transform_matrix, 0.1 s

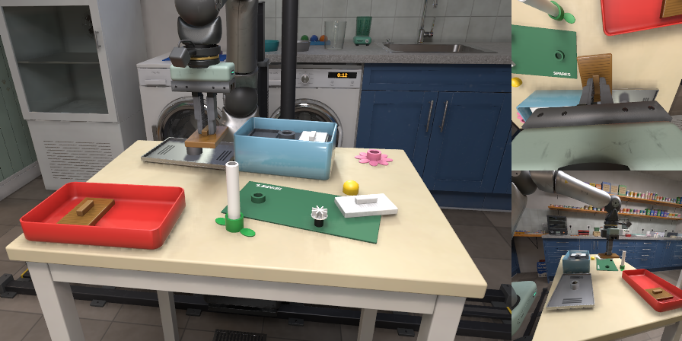R 552 29 137, 0 0 -100, -5 -100 0, 11. Camera 1230 224 360, -90 -13 -41, -14 99 -1
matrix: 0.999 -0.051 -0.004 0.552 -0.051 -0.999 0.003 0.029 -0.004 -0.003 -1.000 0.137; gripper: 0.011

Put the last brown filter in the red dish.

matrix: 0.999 -0.036 0.002 0.596 -0.036 -0.999 0.003 0.004 0.002 -0.003 -1.000 0.126; gripper: 0.000
